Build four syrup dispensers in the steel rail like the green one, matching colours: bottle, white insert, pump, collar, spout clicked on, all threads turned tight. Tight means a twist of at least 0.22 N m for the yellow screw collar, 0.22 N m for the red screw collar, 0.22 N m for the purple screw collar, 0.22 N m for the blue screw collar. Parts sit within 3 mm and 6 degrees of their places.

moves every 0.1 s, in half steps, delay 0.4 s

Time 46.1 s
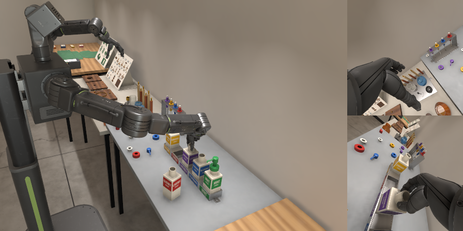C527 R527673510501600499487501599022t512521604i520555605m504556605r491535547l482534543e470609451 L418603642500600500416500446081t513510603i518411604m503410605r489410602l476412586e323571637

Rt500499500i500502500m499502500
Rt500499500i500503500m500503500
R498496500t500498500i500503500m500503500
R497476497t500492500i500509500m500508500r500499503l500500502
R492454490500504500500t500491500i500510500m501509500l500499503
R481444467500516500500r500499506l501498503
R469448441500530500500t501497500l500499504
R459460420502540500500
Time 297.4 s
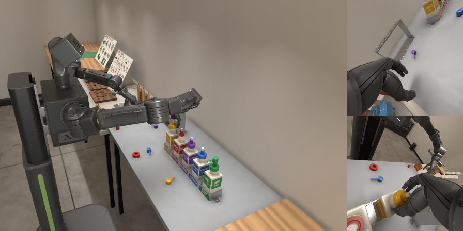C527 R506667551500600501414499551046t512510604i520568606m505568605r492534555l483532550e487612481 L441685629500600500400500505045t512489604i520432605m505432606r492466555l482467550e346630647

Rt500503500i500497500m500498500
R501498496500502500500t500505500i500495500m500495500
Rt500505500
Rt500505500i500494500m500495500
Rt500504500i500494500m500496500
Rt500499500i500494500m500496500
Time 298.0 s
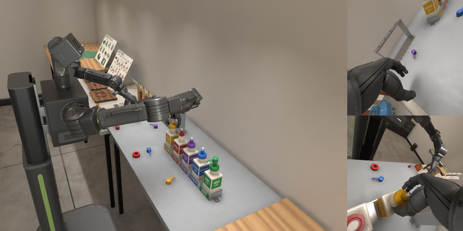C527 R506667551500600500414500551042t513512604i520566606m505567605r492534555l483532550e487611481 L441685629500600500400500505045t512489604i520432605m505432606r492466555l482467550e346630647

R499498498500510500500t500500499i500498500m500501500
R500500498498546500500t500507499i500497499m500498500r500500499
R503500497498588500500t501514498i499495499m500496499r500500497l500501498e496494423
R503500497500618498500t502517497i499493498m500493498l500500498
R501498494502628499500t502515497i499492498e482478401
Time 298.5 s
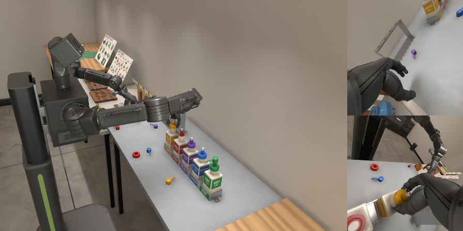C527 R506667551500600500415500552035t512513605i520560606m505561605r492534555l483532550e487611481 L441685629500600500400500505045t512489604i520432605m505432606r492466555l482467550e346630647

R501500494502632499500i499490498m499492498r500500498l501500498e476462420
R501500496502630500500t502514497r500500498e472442452
R499500498504622499500r500500498l501501498
R499500498504612499500m500492498r500500498l500500498e462400520
R497500495502606500500e472424532
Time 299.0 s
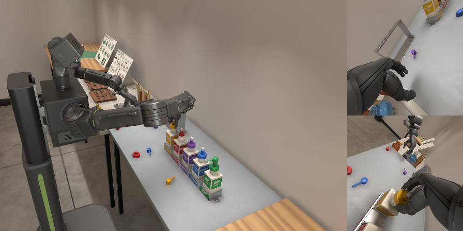C527 R507667550501600498477502597032t512517604i521561605m505562605r492534552l482532548e484607463 L441685629500600500400500505045t512489604i520432605m505432606r492466555l482467550e346630647

R497500495501608502500t502515497i498492498r500500498l500500498e492474525
R499500496500614500500e515520522
R501500496500622498500e527544533
R501500496501628496500t503515497r499501499l500501499
R499500498500632498500e508498596
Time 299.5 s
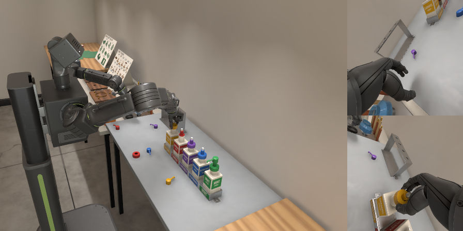C527 R506667550499600499557501582032t512516604i520560605m505561605r492534550l482533545e478591464 L441685629500600500400500505045t512489604i520432605m505432606r492466555l482467550e346630647

R497500497500624498500t502511498i499494499m500495499e487466614
R497500497499588498500t500503500i500498500m500499500r501500500e480460594
R497498497499548498500t499499500i500501500m500501500r501499501l500499500
R499498496t499499500i500501500m500501500
R499500494500502500500t500498500i500502500m500502500e496494507
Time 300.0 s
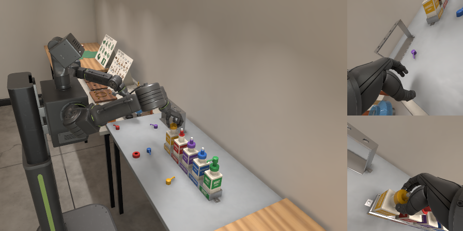C527 R507667550499600501600501505032t513516604i520560605m505561605r491535548l482534543e480594477 L441685629500600500400500505045t512489604i520432605m505432606r492466555l482467550e346630647

R501500496500496500500t500498500i500502500m500502500
R499500498500484500500t500495500i500506500m500505500r500500501l501500501
R498498500500450500500t500496500i499507500r499500503l500500504
R500498500500412502500i500504500l500500503e518532414
R500498498500388502500t501500500r500499503e522552390
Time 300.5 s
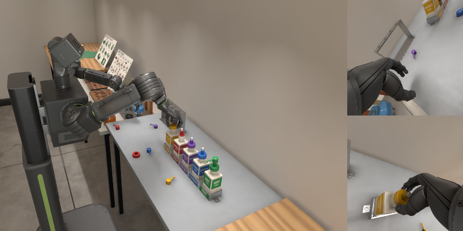C527 R507667549500600500599500485038t512513604i520563606m505564605r492534549l482533543e478590484 L441685629500600500400500505045t512489604i520432605m505432606r492466555l482467550e346630647

R500500498502378500500r500500502l500500501e521572384
R500500498502376500500r500500502l500500501
R500498500502374499500
R500498500502374499500r500500502l500500501
R500496500504374499500l500500501
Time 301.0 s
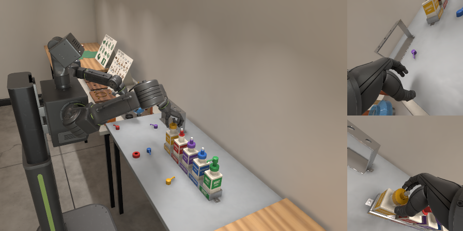C527 R506667550499600499591501542046t512510604i520568606m505568605r492533553l482533547e481596469 L441685629500600500400500505045t512489604i520432605m505432606r492466555l482467550e346630647

R502498500504376501500l500500501
R502498500504374501500r500501501l500500501
R500498502503374503500l501500502
R496498501503372503500e523550567
R494498501502374500500
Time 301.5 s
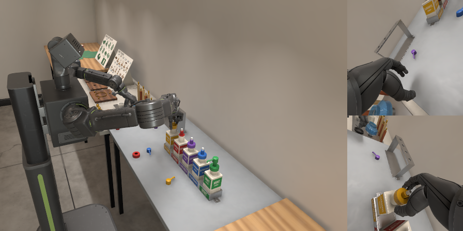C527 R507667550501600498521502598045t513510604i520568606m505568605r492533555l482533548e483608457 L441685629500600500400500505045t512489604i520432605m505432606r492466555l482467550e346630647

R494498501502382500500t500504500i500497500m500496500e514512598
R496498501502418500500t500505500i500495500m500495500
R498498500500456500500t500505500i500495500m500495500
Rt500504500i500494500m500495500
R499498496499500498500t500504500i500494500m500495500
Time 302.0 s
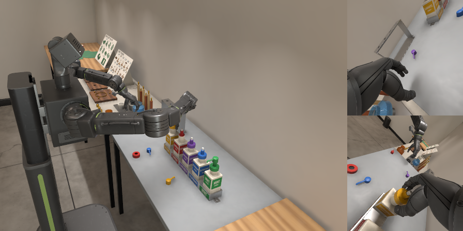C527 R506667550500600500435500576044t513511604i520568606m505567605r492534556l482533550e487619470 L441685629500600500400500505045t512489604i520432605m505432606r492466555l482467550e346630647

R499498498500504500500t500499500i500494500m500499500
R499500498500516500500t500503499i499498499m500498499
R500500498500552500500t501510498i499497499m500496498r500500498l500500498e496488458
R501500496500592500500t501517497i499495499m500493498
R501498494500620498500t502514498i499494499m500494498r500500497
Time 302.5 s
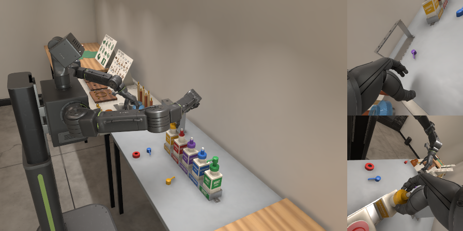C527 R506667550500600500422500562034t513514605i521561606m505562606r492534556l482533550e488619475 L441685629500600500400500505045t512489604i520432605m505432606r492466555l482467550e346630647

R501498494502630499500t502514497i499493498m500493498l501500498e475444422
R501500496502628499500i499492498m500492498r500500498
R500500498502624500500r500500498l501500498
R499500496502618500500r500500498l500500498e472412504
R497500495502612500500e484446508
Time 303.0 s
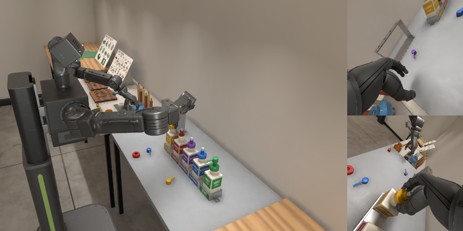C527 R507667550501600499473502596032t513517604i520561605m505562605r492534553l482533548e485614462 L441685629500600500400500505045t512489604i520432605m505432606r492466555l482467550e346630647

R497500495502614500500r500500498l500500498e498484516
R499500496502622499500
R501500496500630498500
R499500498500634498500r500501498l500501499e505476592
R497500497500634498500e495462616
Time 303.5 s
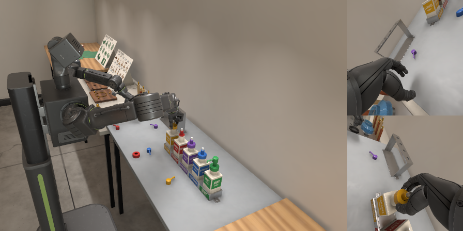C527 R506667550499600499556501583032t513517604i521561605m505562605r492534551l483533545e481599460 L441685629500600500400500505045t512489604i520432605m505432606r492466555l482467550e346630647

R497500497499634498500e473440638
R497498497499610498500e464438625
R497498497499568498500r499501499l500501499
R497498495498530500500
hold
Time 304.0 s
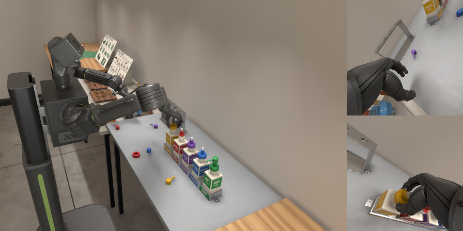C527 R506667549499600501600501501032t513517604i521561605m505562605r492535548l482534544e480593479 L441685629500600500400500505045t512489604i520432605m505432606r492466555l482467550e346630647

hold
hold
R498500500
Rt501507499i499496499m500496499
R499500498500502500500t499500500i500500501m500499500
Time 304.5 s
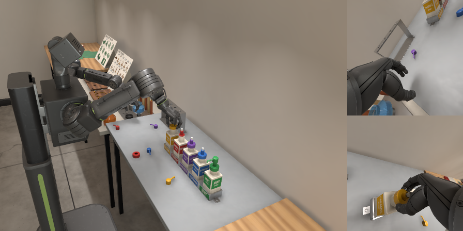C527 R506667549500600500596500471032t513516604i521561605m506561605r491536547l482535543e477588489 L441685629500600500400500505045t512489604i520432605m505432606r492466555l482467550e346630647

Rt500499500i500501500m500501500
Rt500499500i500502500m500502500
R499500498500498500500t500498500i500502500m500503500
R500498498500496500500t500498500i500503500m500503500
R500498498502472500500t500496500i500504500m500504500
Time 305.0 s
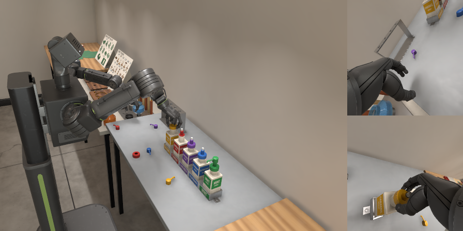C527 R506667549500600500596500470035t513515604i521562606m506562605r491536547l482535543e477588489 L441685629500600500400500505045t512489604i520432605m505432606r492466555l482467550e346630647

R500498498502432500500e505500444
R500500498502394500500t500498500r500500501l500500501e520528398
R499500498500374500500m500501500l500499502e533572368
R501500496502368500500i499501500r500499505l500499503
R503498497502368499500r500500504l501498505
